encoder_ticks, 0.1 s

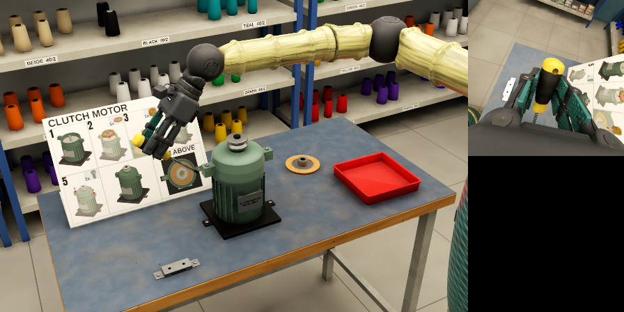R joints 93 21 90 87 94 52 -2, 854 189 275, 24 59 -77, 92 -38 0, 32. Torso joints 623. Base. Camera -16 837 882, 59 -63 -52, -74 -67 -3
3109,2284,3073,3034,3121,2634,2028,32,623,0,0,2048

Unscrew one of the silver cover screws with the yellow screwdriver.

3115,2283,3071,3033,3126,2646,2028,0,623,0,0,2048
